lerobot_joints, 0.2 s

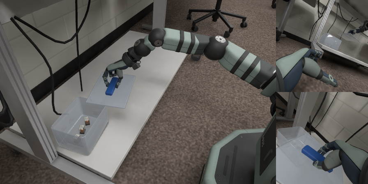R joints 105 20 83 50 49 -12 -61, 704 -96 354, 5 32 -95, 96 25 13, 25, tips 13 18 105, 20 56 106, 5 56 105, -8 36 47. L joints 36 60 65 96 -69 -14 -47, 400 190 104, 33 -93 -14, -92 -29 -25, 81, tips 13 10 103, 18 -89 104, 3 -89 105, -11 -90 102. Torso joints 13. Camera 306 474 891, 33 -69 -64, -90 -44 0
{"right_j1.pos": 105.3, "right_j2.pos": 20.2, "right_j3.pos": 82.6, "right_j4.pos": 49.7, "right_j5.pos": 49.2, "right_j6.pos": -12.3, "right_j7.pos": -61.2, "right_grip.pos": 31, "right_thumb_x.pos": 12.6, "right_thumb_y.pos": 18.3, "right_thumb_z.pos": 104.6, "right_index_x.pos": 19.5, "right_index_y.pos": 55.9, "right_index_z.pos": 106.1, "right_middle_x.pos": 4.9, "right_middle_y.pos": 55.7, "right_middle_z.pos": 105.1, "right_ring_x.pos": -8.4, "right_ring_y.pos": 35.7, "right_ring_z.pos": 46.7, "left_j1.pos": 35.8, "left_j2.pos": 59.8, "left_j3.pos": 65.2, "left_j4.pos": 96.2, "left_j5.pos": -68.7, "left_j6.pos": -13.5, "left_j7.pos": -47.1, "left_grip.pos": 100, "left_thumb_x.pos": 12.6, "left_thumb_y.pos": 10.3, "left_thumb_z.pos": 103.3, "left_index_x.pos": 17.8, "left_index_y.pos": -89.0, "left_index_z.pos": 104.3, "left_middle_x.pos": 3.3, "left_middle_y.pos": -89.5, "left_middle_z.pos": 105.3, "left_ring_x.pos": -10.6, "left_ring_y.pos": -90.1, "left_ring_z.pos": 102.1, "t1.pos": 12.5}

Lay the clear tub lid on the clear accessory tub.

{"right_j1.pos": 104.5, "right_j2.pos": 12.0, "right_j3.pos": 81.7, "right_j4.pos": 45.3, "right_j5.pos": 48.1, "right_j6.pos": -7.6, "right_j7.pos": -54.9, "right_grip.pos": 13, "right_thumb_x.pos": 14.2, "right_thumb_y.pos": 37.6, "right_thumb_z.pos": 99.6, "right_index_x.pos": 18.2, "right_index_y.pos": 44.5, "right_index_z.pos": 102.9, "right_middle_x.pos": 4.4, "right_middle_y.pos": 47.3, "right_middle_z.pos": 102.2, "right_ring_x.pos": -8.4, "right_ring_y.pos": 35.7, "right_ring_z.pos": 46.7, "left_j1.pos": 35.8, "left_j2.pos": 59.8, "left_j3.pos": 65.2, "left_j4.pos": 96.2, "left_j5.pos": -68.8, "left_j6.pos": -13.5, "left_j7.pos": -47.1, "left_grip.pos": 100, "left_thumb_x.pos": 12.6, "left_thumb_y.pos": 10.3, "left_thumb_z.pos": 103.3, "left_index_x.pos": 17.8, "left_index_y.pos": -89.0, "left_index_z.pos": 104.3, "left_middle_x.pos": 3.3, "left_middle_y.pos": -89.5, "left_middle_z.pos": 105.3, "left_ring_x.pos": -10.6, "left_ring_y.pos": -90.1, "left_ring_z.pos": 102.1, "t1.pos": 12.6}
